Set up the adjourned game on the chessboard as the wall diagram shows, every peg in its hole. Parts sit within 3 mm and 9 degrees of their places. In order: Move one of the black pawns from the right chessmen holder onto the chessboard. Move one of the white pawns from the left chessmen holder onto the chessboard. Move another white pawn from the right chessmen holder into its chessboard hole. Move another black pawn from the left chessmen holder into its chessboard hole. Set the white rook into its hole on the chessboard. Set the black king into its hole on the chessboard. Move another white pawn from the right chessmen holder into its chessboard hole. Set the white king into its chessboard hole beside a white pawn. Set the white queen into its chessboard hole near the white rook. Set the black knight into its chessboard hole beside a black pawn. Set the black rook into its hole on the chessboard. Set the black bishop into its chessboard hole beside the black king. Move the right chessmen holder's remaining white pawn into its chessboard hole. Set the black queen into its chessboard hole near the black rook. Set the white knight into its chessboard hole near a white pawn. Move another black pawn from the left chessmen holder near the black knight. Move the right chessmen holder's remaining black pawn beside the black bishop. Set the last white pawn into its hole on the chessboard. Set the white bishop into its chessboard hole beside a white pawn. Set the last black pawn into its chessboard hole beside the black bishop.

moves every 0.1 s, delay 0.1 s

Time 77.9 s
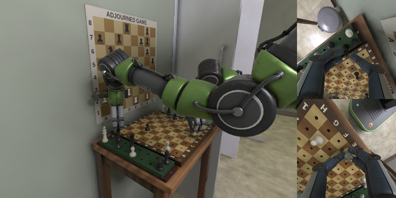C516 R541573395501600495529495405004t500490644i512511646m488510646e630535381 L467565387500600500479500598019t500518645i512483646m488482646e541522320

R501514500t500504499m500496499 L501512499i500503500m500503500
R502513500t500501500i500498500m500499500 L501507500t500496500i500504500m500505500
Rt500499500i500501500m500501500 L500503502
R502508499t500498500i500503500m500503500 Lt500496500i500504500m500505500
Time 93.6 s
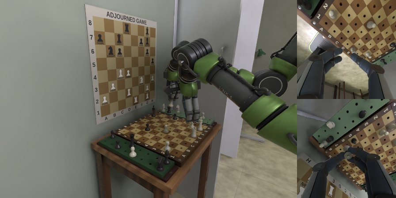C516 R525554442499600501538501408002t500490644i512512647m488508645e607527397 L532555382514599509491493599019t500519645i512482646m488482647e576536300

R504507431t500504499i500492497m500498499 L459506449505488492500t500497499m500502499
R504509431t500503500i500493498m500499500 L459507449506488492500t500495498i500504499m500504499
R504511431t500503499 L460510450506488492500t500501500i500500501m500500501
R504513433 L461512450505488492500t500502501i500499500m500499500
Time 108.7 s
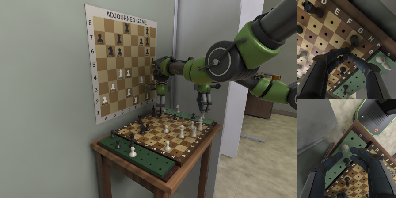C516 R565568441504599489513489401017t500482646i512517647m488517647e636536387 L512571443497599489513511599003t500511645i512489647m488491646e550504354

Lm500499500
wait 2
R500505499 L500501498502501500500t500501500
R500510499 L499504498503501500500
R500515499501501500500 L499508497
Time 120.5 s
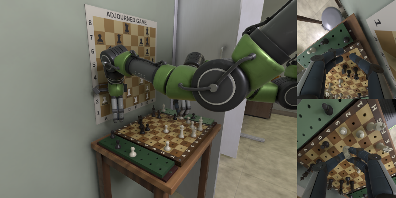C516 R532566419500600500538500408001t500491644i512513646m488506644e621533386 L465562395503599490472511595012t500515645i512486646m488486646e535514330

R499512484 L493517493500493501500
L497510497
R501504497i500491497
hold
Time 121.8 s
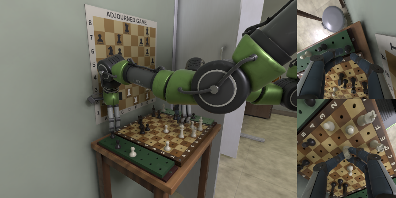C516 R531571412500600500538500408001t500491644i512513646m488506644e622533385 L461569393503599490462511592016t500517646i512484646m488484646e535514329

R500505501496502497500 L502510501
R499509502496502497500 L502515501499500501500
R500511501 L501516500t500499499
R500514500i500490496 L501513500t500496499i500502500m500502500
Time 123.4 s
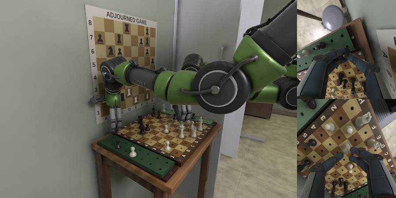C516 R531568413503600496536495407013t500484645i512517647m488512645e619533385 L463570394502599489462511592000t500508644i512489646m488494645e536515329

R529473533498493499500m500503501 L520493507t500497499
R537489542498491498500 L522496507
R540501547498490498500 L523499508t500498499i500505498m500499500
R539511546498490498500 L522501508t500499500i500504498m500498501
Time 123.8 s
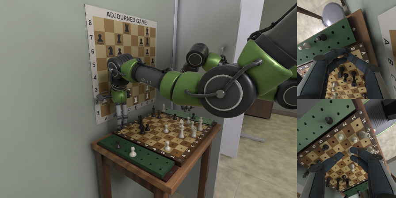C516 R538558421504600495542493409016t500483646i512516647m488516646e621533388 L468567396502599489462511592000t500508644i512489647m488495644e539517329

R536517542498491498500 L521503508t500500501m500497501
R530520534498492499500 L520505507i500503499
R523521526499494499500 L519508506i500502499m500498501
R515519517 L515509505t500499500
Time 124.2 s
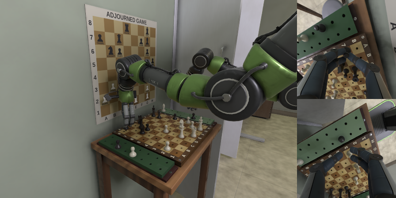C516 R549563435507599492551490415017t500482646i512516647m488516646e628534390 L475569399502599489462511592002t500510645i512490646m488492645e542519329

R509515509500498500500 L510509503i500501500m500498501
R505510504 Lt500500499
L503504499
Lt500501500
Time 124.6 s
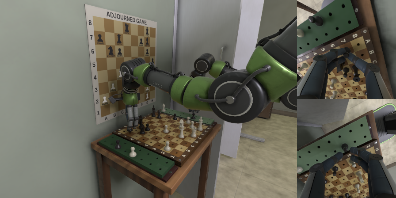C516 R552568439507599492553489416017t500482646i512516647m488516646e631535389 L478571400502599489462511592003t500510645i512489647m488491646e544520329

hold
Lt500499500i500502499
Lt500498499
R500500499 L501500500501500501500
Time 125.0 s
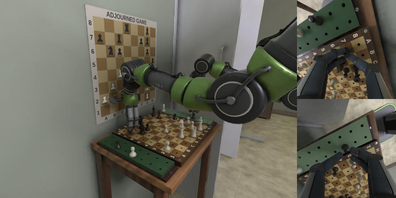C516 R552568439507599492553489416017t500482646i512516647m488516646e631535389 L478572400502599489462511592003t500511645i512490646m488491646e545520329

R500504499 L501502499503500503500t500499500i500501500
R500510499 L501504498505500504500
R500514499 L501507498505500504500t500498500i500502500m500501500
R501516499t500501500i500499500 L501509498i500502499
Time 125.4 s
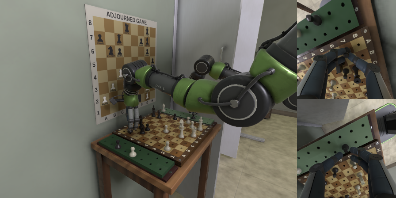C516 R552570439507599492553489416017t500482646i512516647m488516646e631535389 L478572400500600492462508592003t500510645i512489647m488491646e546521328

R501513499t500504499i500497499m500498500 L501514498t500499500
R501509499t500504500i500496500m500497500 L501516499i500502499
R500505500t500505500i500495500m500496500 L501515499i500501500
R499503501i500496500m500496500 L501512499t500501500i500501500m500499500
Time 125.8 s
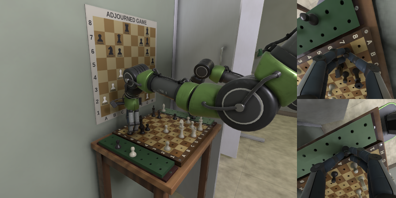C516 R552573439507599492553489416012t500485645i512514646m488515646e632535389 L478575400498600494462505592003t500510645i512488647m488491646e547522326

Rt500502499i500498499m500498499 L501507498t500502500i500501500m500497500
R499500501t500505498i500496498m500496499 L502502497t500505500i500499499m500495500
R500494500t500501500i500499500m500499500 L502496496t500506501i500498500m500494500
R500488499t500503499i500497499m500498499 L502490497t500509501i500496499m500495500
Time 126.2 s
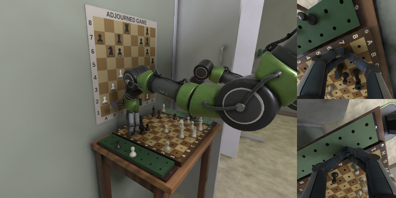C516 R552574439507599492553489416004t500489644i512511646m488511646e632535389 L478576400498600494462505592007t500511644i512486647m488488646e547522326

R497481499t500506498i500494498m500496499 L501479497500501500500t500508501i500496500
R492478498t500507497 L502469496t500505501i500499500
R482476498i500494498 L502463490500503500500t500501500
R470475497i500493498m500498499 L503463481499506500500t500499500
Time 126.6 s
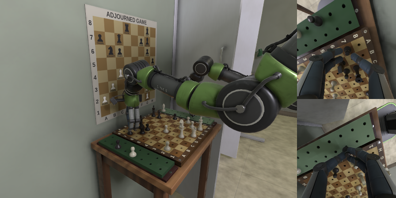C516 R550569439507599492553490416000t500492644i512510646m488507645e630535389 L479570399498600494462505593019t500519646i512483647m488484646e548523326

R456477496t500503499m500499500 L504469471499510499500t500498500m500499501
R446479496i500494498 L505476463498513499500
R439484495t500502499m500501500 L506484458498514499500
R436488495t500502500i500496499 L506491454498515499500
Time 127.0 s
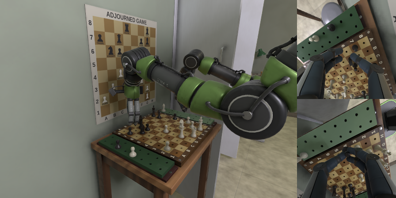C516 R537563438507599492553489416000t500491644i512510646m488506645e620532393 L480561391497600493472506596017t500518646i512483647m488483647e548524322

R435494495t500501500m500502501 L507497453498516499500
R436500494m500502501 L507503453497516498500
R440507495t500501500i500497499m500502501 L507508454497516498500
R446514495t500500499i500498499m500502501 L507513456497515498500
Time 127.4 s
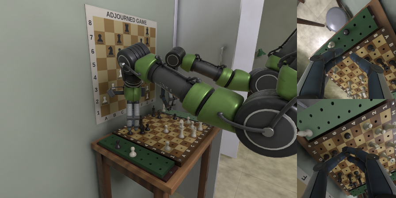C516 R517561436508599492553489416001t500491645i512510647m488508645e604525397 L482560377497600491488508599017t500518646i512483647m488483647e551528315

R457520497t500499500m500502501 L506517461498513499500
R470523497 L505519468499511499500
R483521499t500501500 L504517479
R492517499t500503499i500497499m500499499 L503514487499505500500
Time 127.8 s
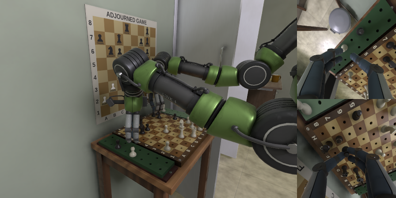C516 R504567435508599492553489416004t500489645i512510646m488510646e592518398 L484565365497599490502510599017t500518646i512483647m488483647e555531309

L502508494499502500500
Rt500503499
L501501499
hold
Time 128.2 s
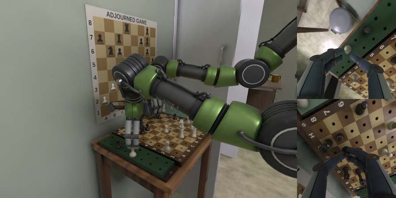C516 R503571434507599492553489416002t500490645i512510646m488509645e591517398 L484568363497599489505511599017t500518646i512483647m488483647e557531307

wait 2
R502502499501500500500 L502505500
R502505499503500500500 L502510500
R502509499 L502515500
R502512499 L502516500t500499500m500501500
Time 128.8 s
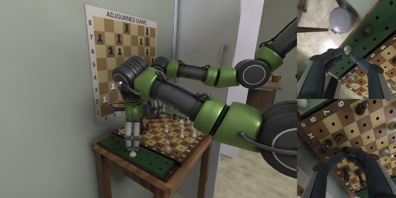C516 R503572434507600494553491416002t500490645i512510646m488509645e591517398 L485570363497599489505511599017t500518646i512483647m488483647e557532307

R502515500 L501513500t500496499i500503499m500504499
R502517500t500501500 L501509500t500496500i500504500m500504500
R502515500i500499500 L501505501t500495500i500505500m500506500
Rt500499500i500499500m500501500 L501502502i500504500m500504500
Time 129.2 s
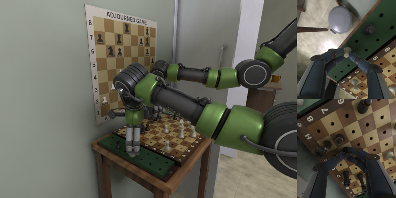C516 R503575434507600495553492416003t500490645i512512647m488509645e591517398 L485574363497599489505511599011t500514645i512486646m488486647e558532306

R502508499t500498500i500500499m500503500 Lt500498499i500502499m500503499
R503501498t500496500i500501499m500504500 L500499502t500494498i500505499m500505498
R503496498t500494501i500502499m500505500 L500494501t500499500i500501500m500501500
R503489498t500494501m500503500 L501488500t500501500i500499500
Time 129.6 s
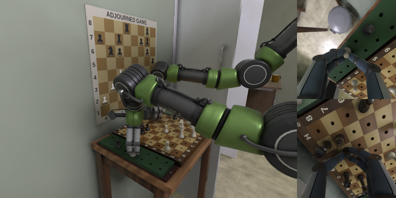C516 R503576434507600495553492416007t500489644i512514646m488511645e591517398 L485575364497599489505511599003t500510644i512489646m488491646e558532307

R503479500t500495501m500501500 L503481501t500499499i500502499m500501500
R503468502500501500500 L508478504t500495497i500504498m500504498
R506458509500502500500m500501501 L517477510t500494498i500505498
R509452517499503500500i500501500m500502501 L526479517t500494498i500506498m500504498
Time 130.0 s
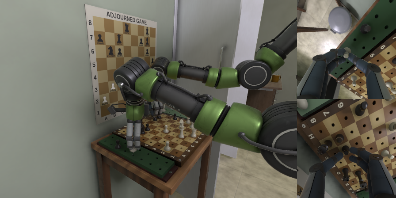C516 R503570434507600495553492416014t500483645i512516646m488513645e592518397 L485570364497599489504511599001t500509644i512489646m488493645e557532307

R514455530499505500500m500502501 L533483523m500503499
R519462540499506500500t500499501m500502501 L538488526
R523476549499508500500 L540494528t500497499m500501500
R526489554498508500500m500502500 L540498528i500506498m500499500
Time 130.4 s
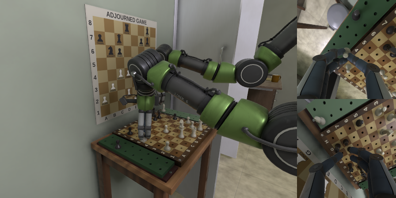C516 R507557443507600494549491413016t500482645i512516646m488515646e591517401 L495565371497599489505511599000t500508644i512489646m488496644e560532308

R525503554498508500500 L540504528t500498500i500505499m500499501
R524513550499508500500m500501500 L539508527i500504499m500498501
R519519541499506500500 L534512523t500499500
R515521531500505500500 L528515519i500503499
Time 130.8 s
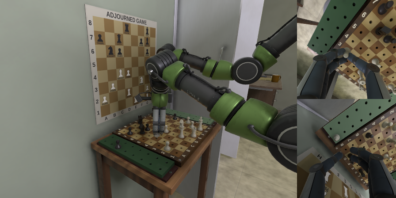C516 R514558460506599491541489409018t500482646i512517646m488517646e593515408 L506566380497599489504511599000t500509645i512489646m488495645e564533309

R510519519500503500500 L519515512t500499500i500502499m500498501
R506515511 L512513507t500501500
R503510504 Lm500498501
Li500501500
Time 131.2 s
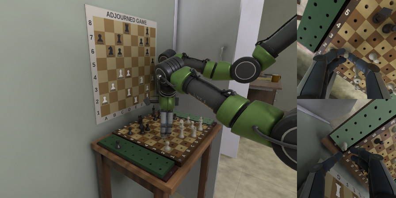C516 R516564466506599490538489408018t500482646i512517646m488517647e594515412 L512570385497599489505511599001t500510645i512489646m488493646e567533309

L501501500
hold
hold
Lm500499500
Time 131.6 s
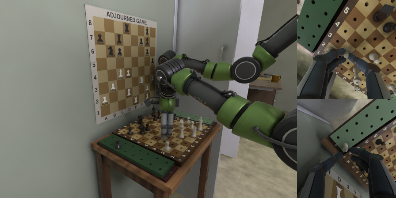C516 R517565467506599491538489408018t500482646i512517646m488517647e594515412 L512571385497599489505511599002t500510645i512489647m488492646e567534309

R501500499 L501500499
R500507499 L501502498502500502500
R500515499 L501505497504500503500
R500522499 L501508497505500504500
R500524499t500501499 L501511498
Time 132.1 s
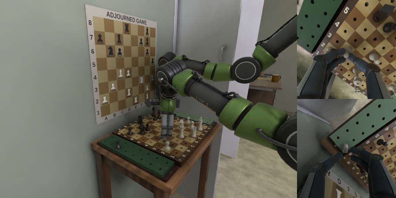C516 R516567467506599491538489408018t500482646i512517646m488517647e594515412 L512572385495600491504509600003t500510645i512489647m488492646e568534308

R500521499t500505498i500498499m500497499 L501515498t500499500i500502499
R500515499t500504500i500497500m500497500 L501517499i500501499
R500508500t500504500i500496500m500495500 L501515499500500500500t500500501i500501500
R500503501t500503501 Lt500501500i500501500m500499500
